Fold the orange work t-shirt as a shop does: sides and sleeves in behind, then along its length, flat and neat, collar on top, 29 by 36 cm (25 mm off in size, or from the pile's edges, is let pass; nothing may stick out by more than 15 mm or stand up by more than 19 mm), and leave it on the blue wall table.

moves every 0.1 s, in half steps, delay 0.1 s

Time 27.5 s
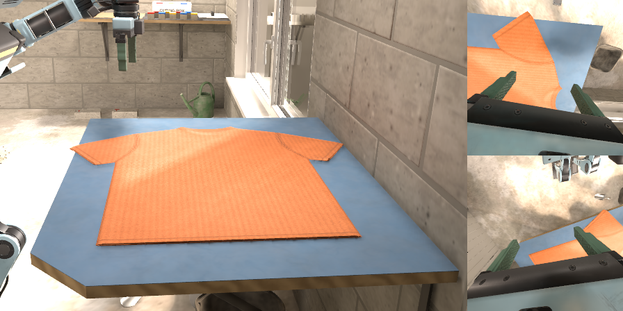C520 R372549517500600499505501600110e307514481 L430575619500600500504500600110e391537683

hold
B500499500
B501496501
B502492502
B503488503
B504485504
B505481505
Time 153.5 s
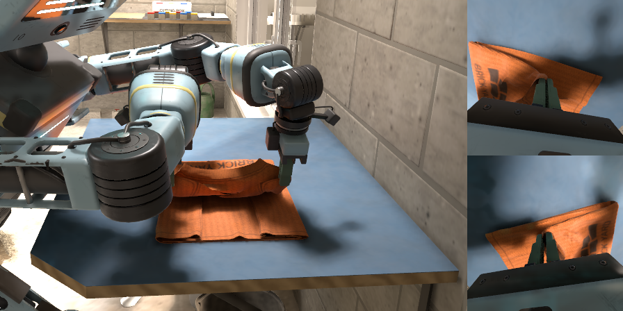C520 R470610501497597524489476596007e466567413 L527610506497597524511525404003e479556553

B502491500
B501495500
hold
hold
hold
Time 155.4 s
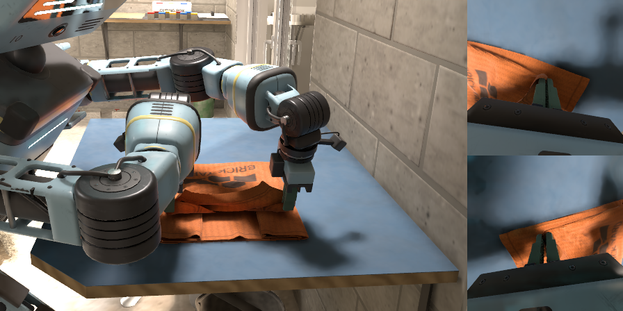C520 R471619490496596529489471595007e465574399 L529619497496596529511529405003e480562539

R501512494500500500500 L501514494
hold
R500502500
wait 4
L500498500
hold
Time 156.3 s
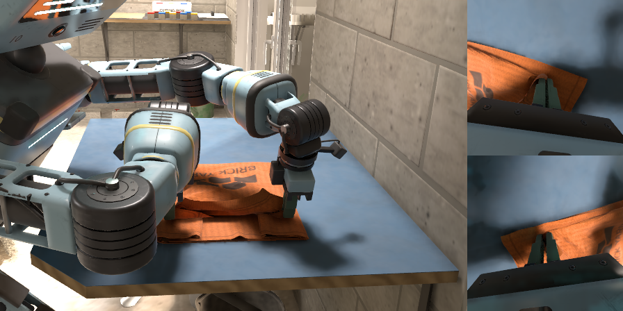C520 R471622489497596529489471595007e464577397 L529622496497596529511529405003e480564537

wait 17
R500500500
hold
hold
hold
hold
hold
hold
hold
hold
hold
hold
hold
hold
hold
hold
R500500500500500500509 L500500500500500500513
hold
hold
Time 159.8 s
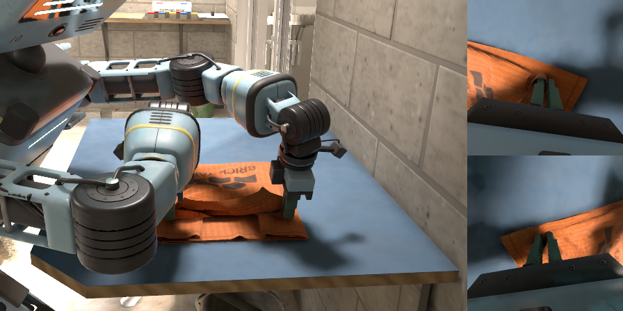C520 R471621489497596529489471595016e464577397 L529621496497596529511529405014e480563537

hold
R500500498500500500508 L500502498500500500509
R501502492498500500500 L501502492
R503502483496500499504 L501502484496500501504
R502502477492500499500 L503502479492500499500
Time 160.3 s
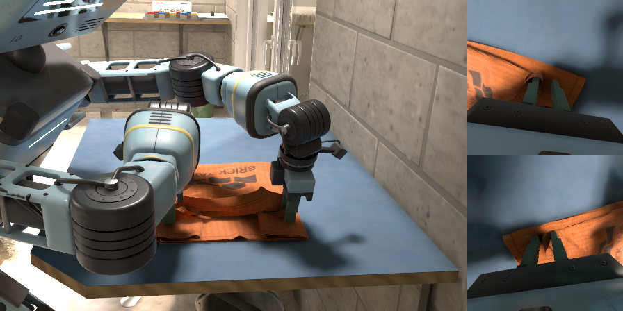C520 R471622488496596528489472595028e464576397 L529622494497596528511529405029e479564536

R502502477490500500500 L503502479489500498500
R504502477488500498500 L504500477489500498500
R504500475488500498500 L504500475488500498500
R502500475488500498500 L502502473486500498500
R502502475486500498500 L504502475486500498500
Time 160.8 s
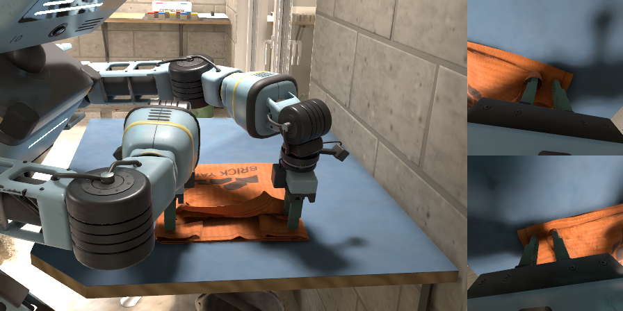C520 R472622481498598519489481598028e463574395 L530622488498598519512519402029e479564535

R504502475486500498500 L504500475486500498500
R504500475486500498500 L504498475486500498500
R502496475486500498500 L502496475486500498500
R502490477486500498500 L502490477486500498500
R503480479488500500500 L502480477488500500500
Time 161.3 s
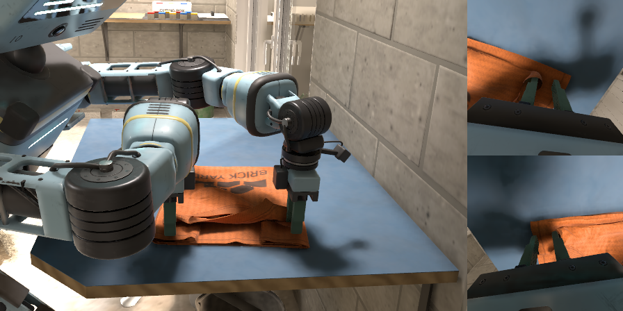C520 R472622475499600505488495599028e463571396 L531621482500600506512506401029e479565536

R503466481492500499500e498470500 L503466479492500499500
R502450486496500499500e496464499 L500450486
R501444492e493462497 L499444494
R500464498e496476499 L500462498
Re500496500
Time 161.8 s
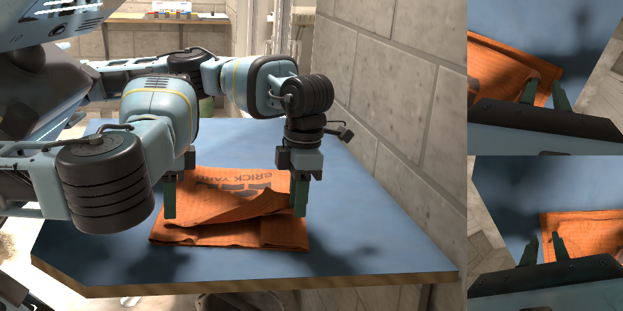C520 R473610471500600500488500599028e463563395 L531610478500600500512500401029e479561534

hold
hold
hold
hold
hold
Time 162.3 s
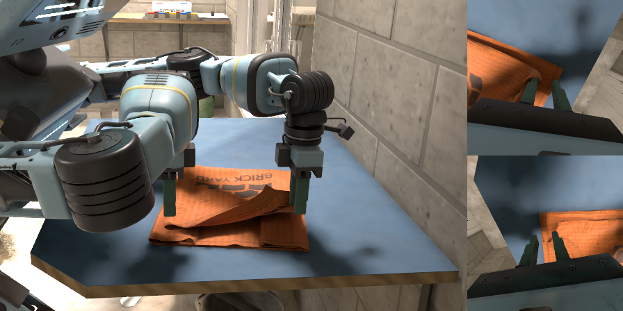C520 R473610471500600500488500599028e462562395 L531610478500600501512500401029e478561534

R500500502
hold
hold
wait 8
Le502518502
Le504532501
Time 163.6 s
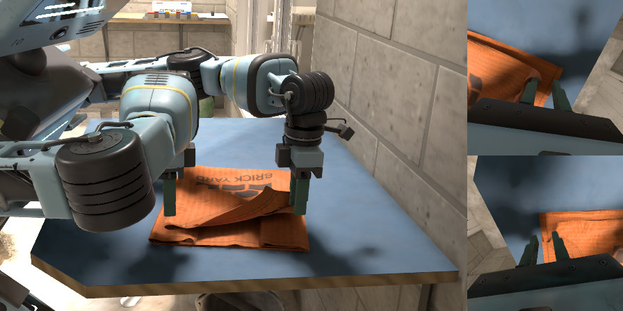C520 R473610472500600500488500599028e463562396 L531610478500600501512501401029e478561534

Le502532502
L500500502e502528502
Le502526498
Le501526494
Le499528492
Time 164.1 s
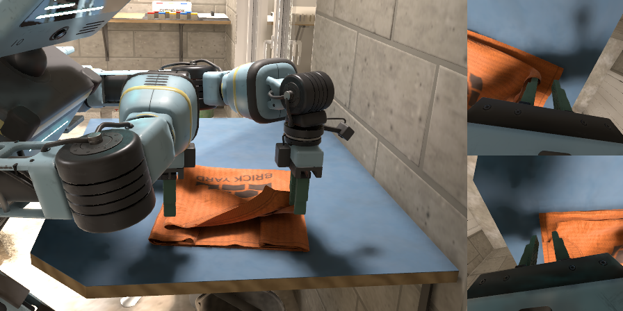C520 R473610472500600500488500599028e463562396 L531610478500600501512501401029e479569534

R495498497 L500506500504502497500
R490488489 L500512500513506492500
R485480482 L500516500522510488500
R483476481 L500518498528510485500
R481476481 L500518500528508483500
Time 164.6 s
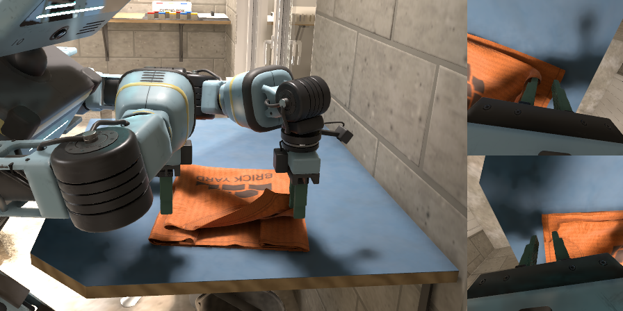C520 R471608470500600500488500599028e462561394 L531612478505599509508509401029e479572531

R481478481 L500518502528508483500
R483478481 L500520502528508483500
R483478481 L502520500527506481500e492512475
R483476481 L502518502525506482500e493516481
R483476483 L502516502523504482500
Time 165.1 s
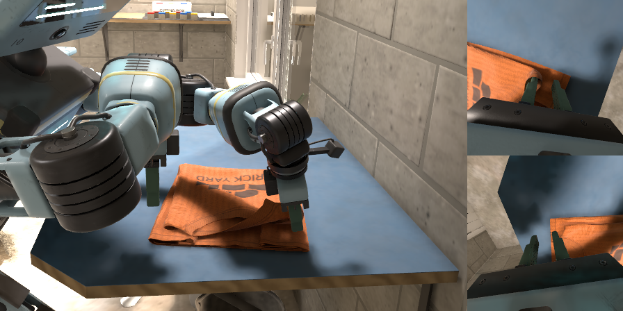C520 R466602464500600500488500599028e459558389 L531617478522592533504533406029e477574524

R483478483 L502514502523504480500
R483478481 L500510502525502480500
R483478481 L498502500521502482500
R481478481 L497490496
R485480484 L495484495
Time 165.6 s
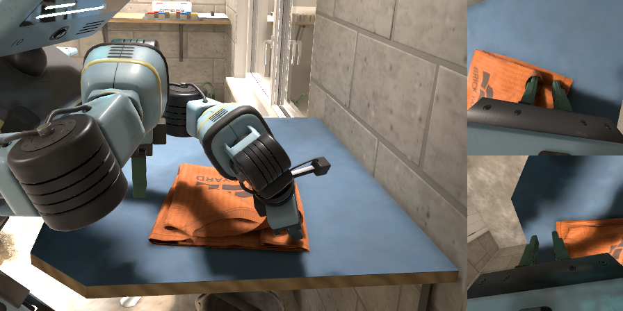C520 R461595459500600500489500599028e454555383 L531620479539576552509553416029e475576518

L493480493
R498498498 L493476495
L493470497
L494464501
L493456505e502464510
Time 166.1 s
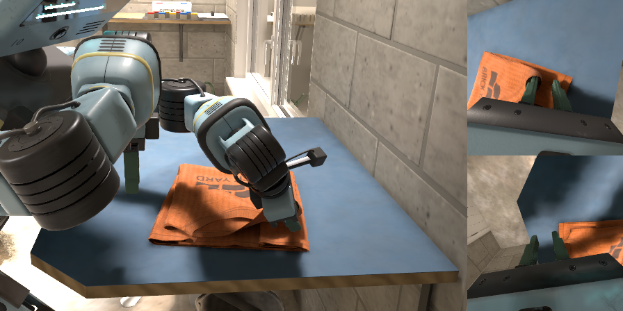C520 R459593457500600500489500599028e454554382 L530614477539576552509553415029e475573518

L493458509e502460514
L497476507e501478508
hold
L500500500
hold
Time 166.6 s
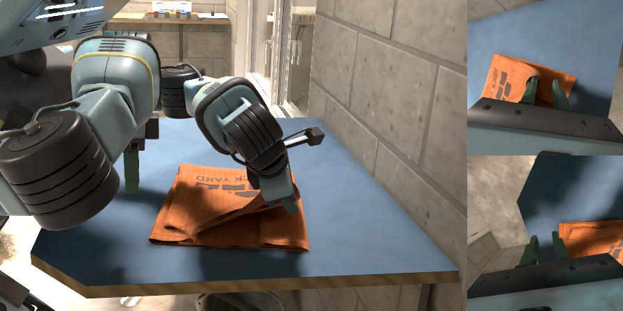C520 R459593457500600500489500599028e454554382 L528607479539576552509553415029e475567520

hold
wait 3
L501500504 B500499500
L500500510 B501497499
L500500514 B501495498
L500500514 B501494498
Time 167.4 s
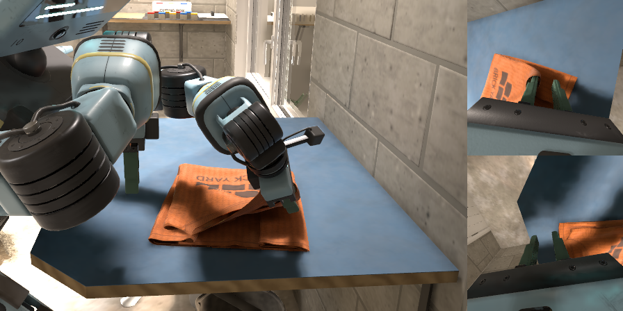C520 R459593457500600500489500599028e454554382 L528607479539576552509553415029e476567521

L499500518500498500500 B501492498
L498498525 B502491497
L498500527 B502490497
L499500531 B503489497
L500500535500498500500 B503488496
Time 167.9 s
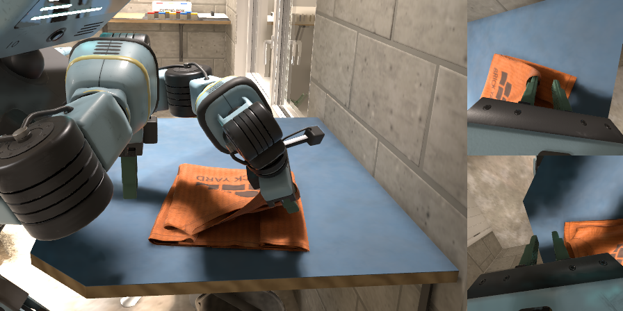C520 R459593452500600500490500599028e453554376 L528607479539576552509552415029e479566522

L498500535 B503487496
L498500537500498500500 B502486496
L498498539 B503485495
L497498541502498500500 B503485495
L499500543502496500500 B503484495
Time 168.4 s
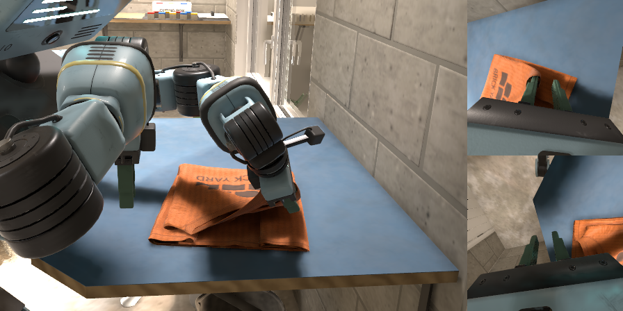C520 R459593443500600500491500600028e452554368 L528607479539576551509552415029e483566523

L499500545e505492542 B503484495
L497500545e503490546 B503483495
L497500545500498500500e503494544 B503484495
L497500545e501496546 B504484495
L497498545500498500500e501494542 B504484495
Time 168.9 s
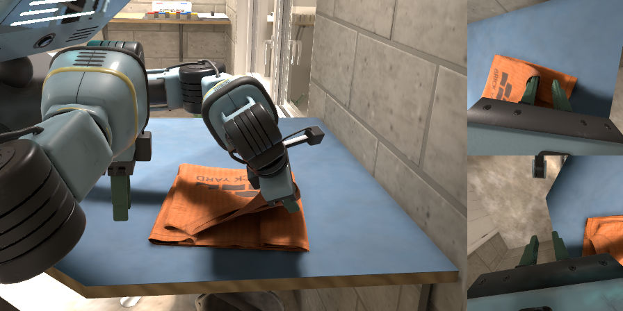C520 R459593432500600500493500600028e450554357 L528607479539576552509553416029e485565524

L499498543500498500500 B503484495
L499500541 B503484495
L499500541500498500500 B503485495
L498500539500496500500 B503486496
L498500535 B503487496
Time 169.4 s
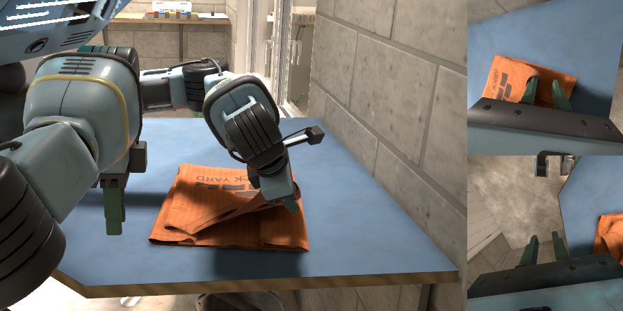C520 R459593422500600500495500600028e449554347 L529607479539576552509553415029e487564525

L497500533 B502488496
L499500531 B502489496
L499500529500498500500 B502490497
L500500524 B502491498
L499500520 B502492498
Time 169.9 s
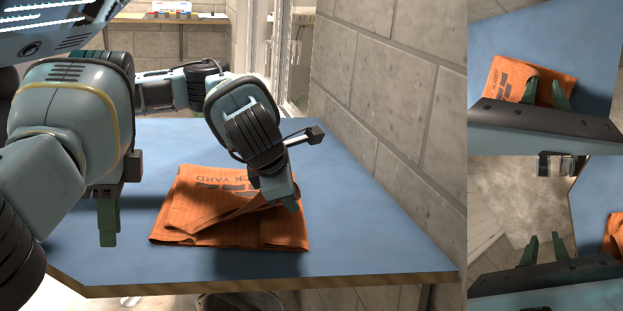C520 R459593414500600500496500600028e447554340 L529607479539576552509553416029e487564525

L499498516 B501494498
L500498512 B501495498
L500500510 B501497499
hold
hold
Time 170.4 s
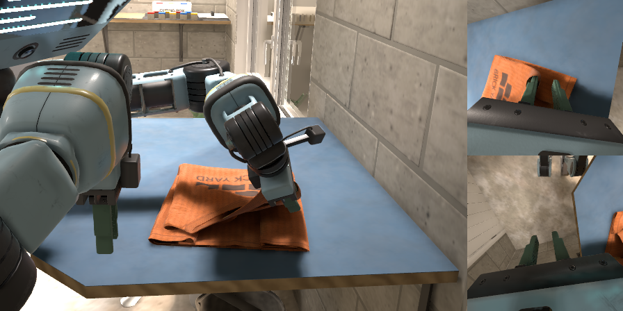C520 R459593410500600500497500600028e447554336 L529606479539576552509553415029e487564525

hold
hold
hold
hold
L502510500503496508500e502492486
L504520497507492515500e503488471
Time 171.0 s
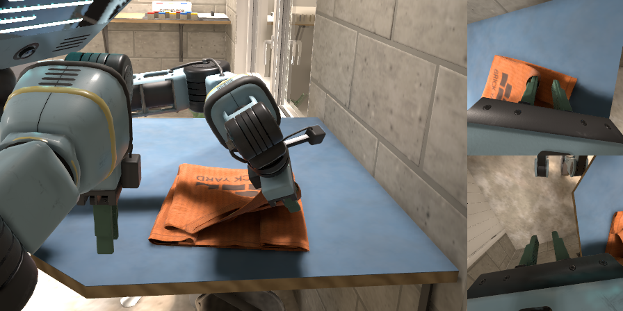C520 R459593411500600500497500600028e447554336 L529607479539576552509553415029e487564525

L505526493509490519500e504488461
L505526495509488519500e503486457
L505524495507488517500e503490457
L505524495507490517500e501492459
L505524495507490517500e501496457
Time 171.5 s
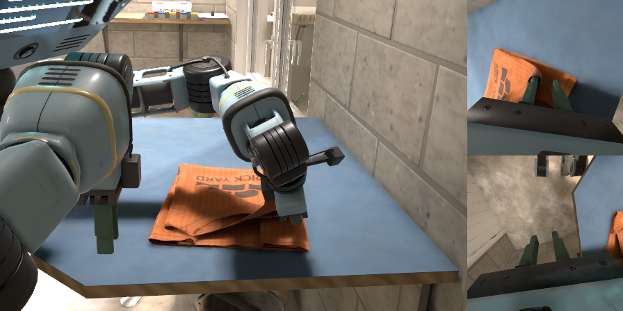C520 R459593411500600500497500600028e447554336 L530613478521577560508560420029e488561515

L506524497507490517500e501498455
L504522497507490519500e499502456
L504518497509488519500e496506452
L502512498509488517500e496506452
L500506500507490517500e497502454
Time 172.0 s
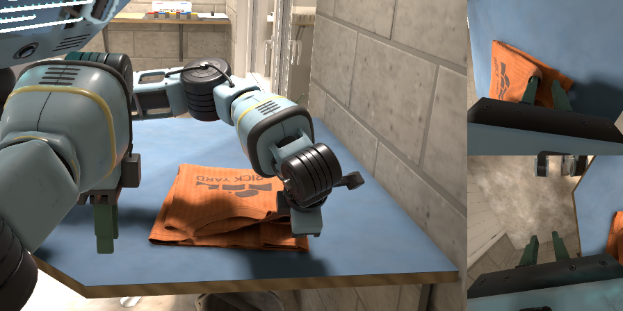C520 R459593411500600500497500600028e447554336 L531619478502574567505567426029e488562503

L498500500507490517500
L498498500507490517500e495512456
L500502500506494511500
hold
hold
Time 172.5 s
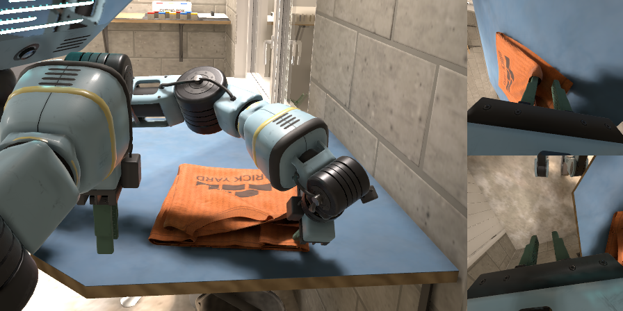C520 R459593411500600500497500600028e447554336 L531619478485569571502572430029e487564492

hold
hold
L500500500
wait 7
L499498496
L498496490
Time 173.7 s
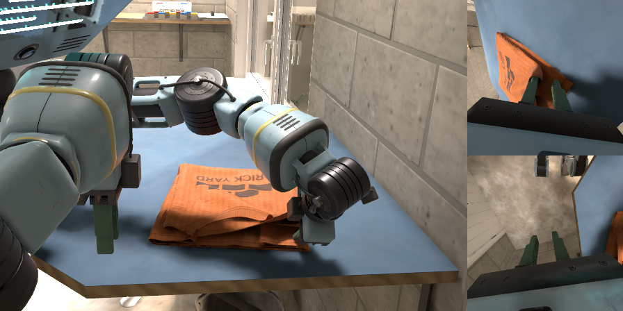C520 R459593411500600500497500600028e447554336 L531619478486569571502572430029e487564492

L498496486
L500496486
L500496486e495498483
L500496486e493494481
hold
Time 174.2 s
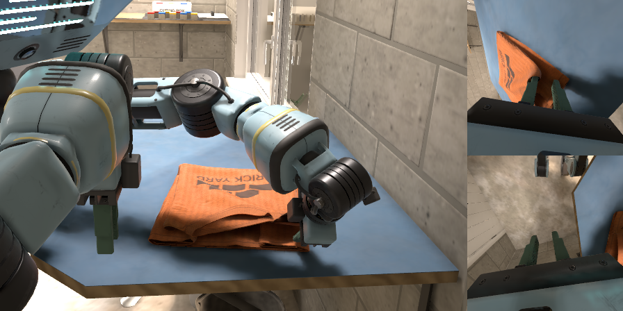C520 R459593411500600500497500600028e447554336 L531618474485569571502572430029e486564489

hold
L500500500
hold
hold
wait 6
L500502498491498506500
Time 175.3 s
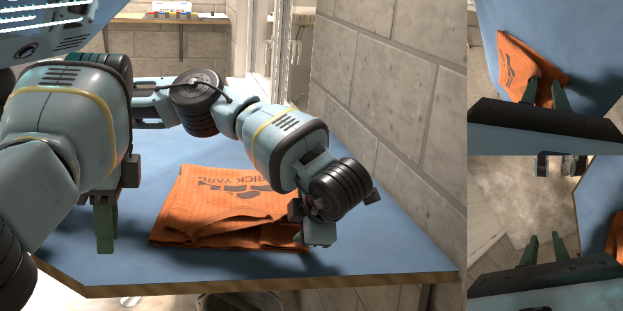C520 R459593411500600500497500600028e447554336 L531618473486569571502572430029e485563487

L500506498480496511500
L500508500476496514500
L500508498476496516500
L498506498478498516500
L498506498478498514500
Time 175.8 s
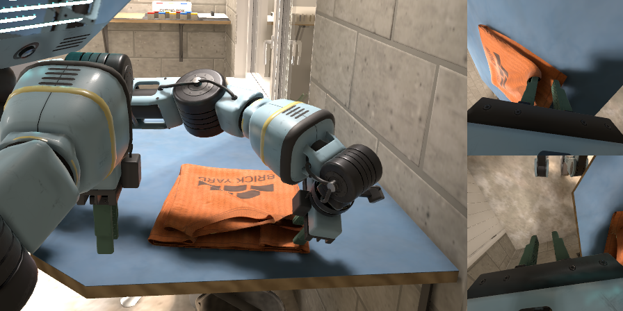C520 R459593411500600500497500600028e447554336 L531619473475578557497558419029e486564490

L500506500476496514500
L500506500476496514497
L500506500478496516509
L498508498478496516500
L498508498476496514500
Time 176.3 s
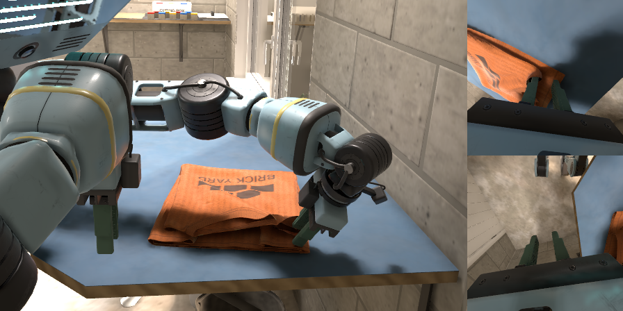C520 R459593411500600500497500600028e447554336 L531621473463584539493539408028e487567494

L500506500476496514500
L500506500478496514500
L498506498480496513500
L496502499487498508500e501498504
L491500497
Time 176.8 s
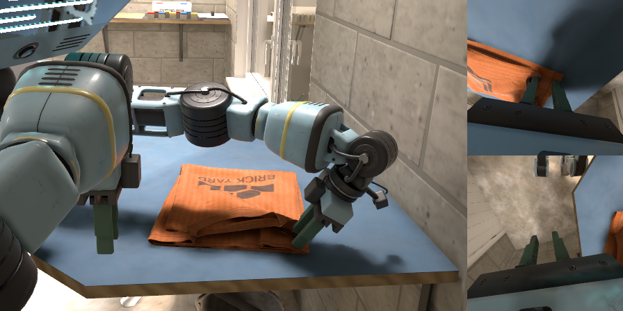C520 R459593411500600500497500600028e447554336 L530623473451585520493519402028e488571495

L489494496
L489490494
L491486493
L493482493
L497476494
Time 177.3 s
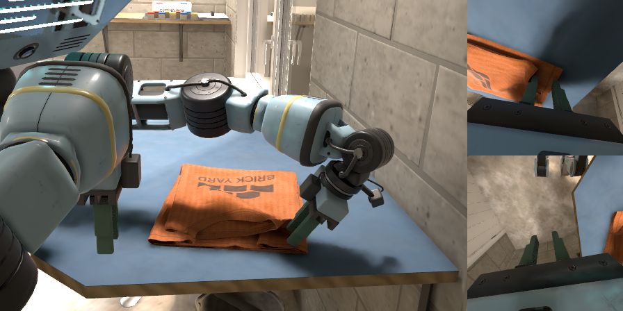C520 R459593411500600500497500600028e447554336 L528620471451585519493518402028e488568499

L497474496
L497484496
hold
hold
hold
hold
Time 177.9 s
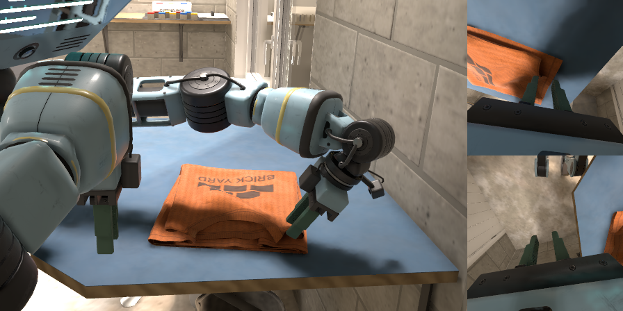C520 R459593411500600500497500600028e447554336 L527616470451585519493518402028e488565499

hold
L500496502
L496474515499500494500
L491450530500500486500
L486436539501500480500
L486436539501500480500e484432574
L488438538501500482500
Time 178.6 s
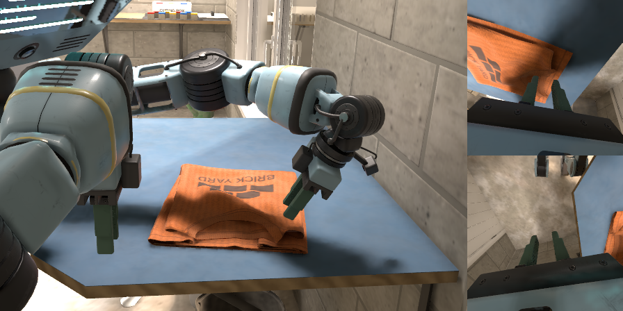C520 R459593411500600500497500600028e447554336 L525608476459589520494519402028e487556511

L488438536501500484500
L488438536499500484500
L486436539499500482500
L486438539501500482500
L489442534501500484500
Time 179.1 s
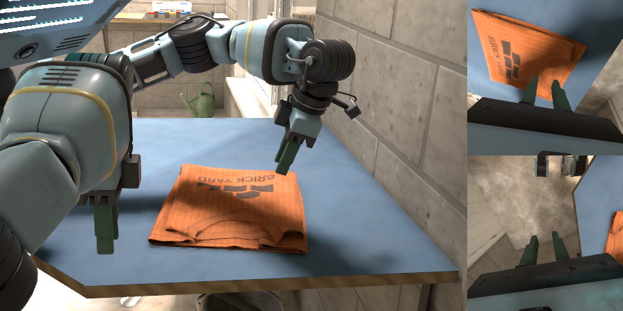C520 R459593411500600500497500600028e447554336 L522591486474595520497520402028e480542528

L493464521500500490500
hold
hold
hold
hold
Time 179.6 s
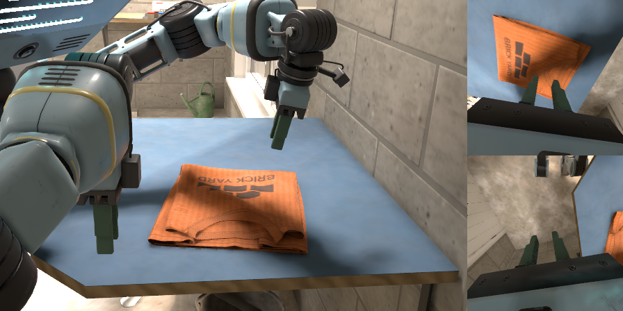C520 R459593411500600500497500600028e447554336 L520583490482596520499520402028e476537534

B499502500
B498505501
B496508502
B494511503
B493515503
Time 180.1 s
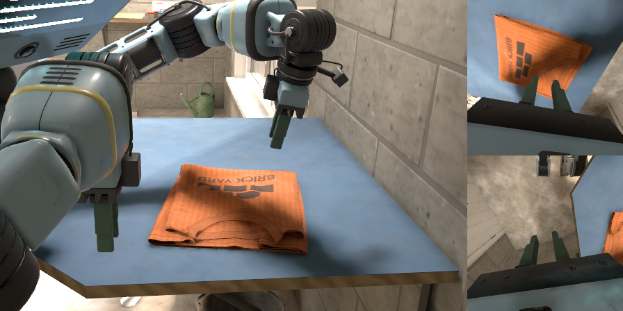C520 R459593413500600500497500600028e447554338 L519583493482596520499520402028e476537536

B491518504
B490521505
B489524505
B487526506
B486528506
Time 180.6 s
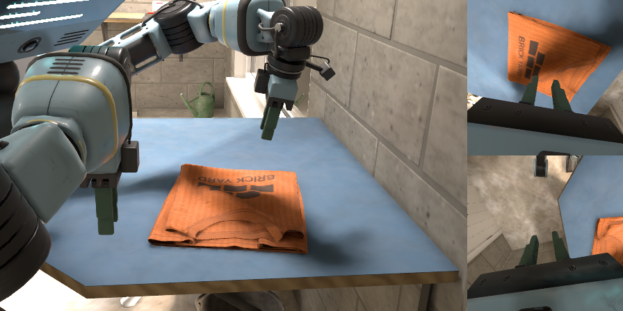C520 R456593425500600500495500600028e446554350 L516583506482596520501520402028e471537549

B485531507
B484533507
B483535508
B482536508
B481537509
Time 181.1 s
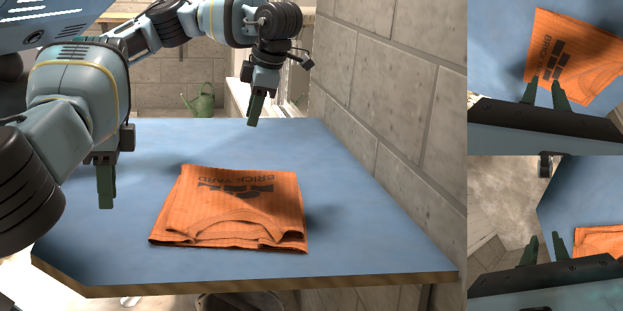C520 R452593445500600500492500600028e443554370 L509583528481596519503520402028e464537569

B481538509
B481539509
L500500500 B481539508
B481539509
B481539509
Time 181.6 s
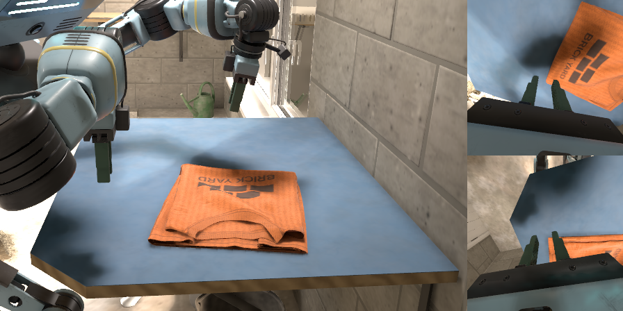C520 R445593470500600500489500599028e439554395 L500583554480596519507520402028e453537594

B481539509
B481538508
B481537508
B482536508
B483534508
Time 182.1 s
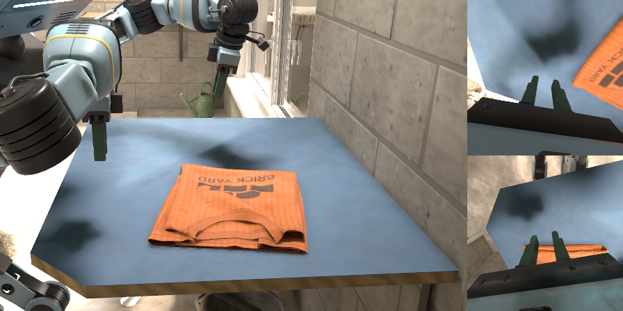C520 R438593494500600500486500599028e434554419 L490583580480596518510520403028e442537619

B485532507
B486530507
B487527506
B487525506
B489522505
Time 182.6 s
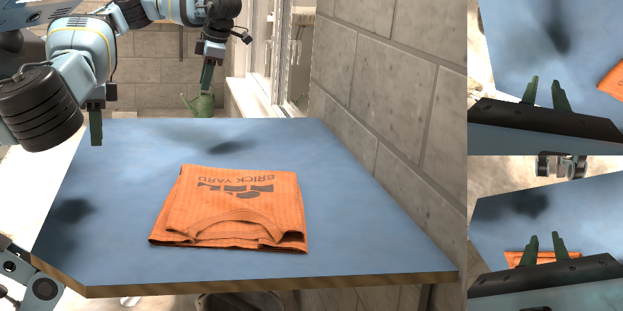C520 R432593514500600500483500599028e430554439 L481583602479596517512520403028e432537639

B490519504
B492516503
B494514503
B495511503
B496507502
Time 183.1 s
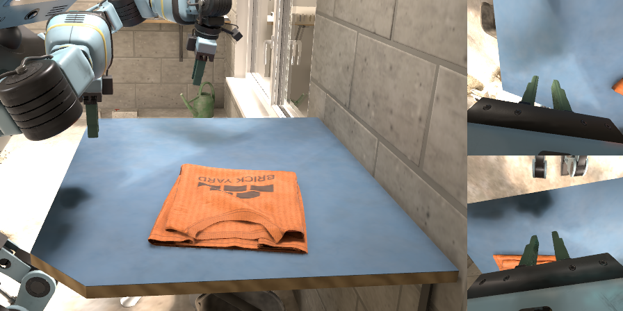C520 R427593526500600500482500598028e427554451 L476583614479596517514520403028e426537650

hold
hold
hold
hold
hold
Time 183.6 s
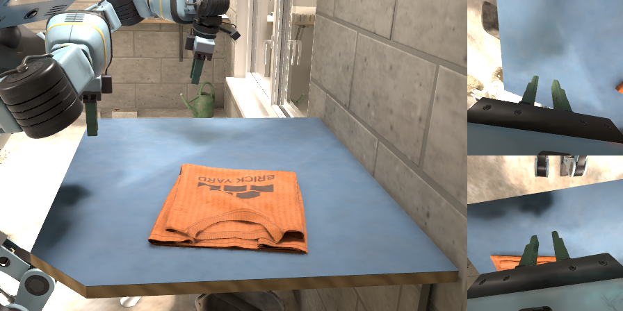C520 R427593528500600500481500598028e426554453 L475583616479596517514520403028e425537652

hold
hold
R537514514500506500500
R574526529500514500500
R591532536500516500500
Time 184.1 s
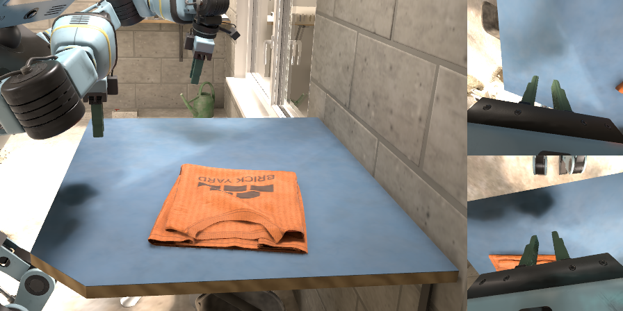C520 R432595530500600500485500599028e427555454 L474583616479596517514520403028e425537652

R593532536500516500500e523518539
R591530534500516500500e522514545
R589530534500516498500e520512545
R591534536500516498500e521516551
R589532534502514498500e519516552
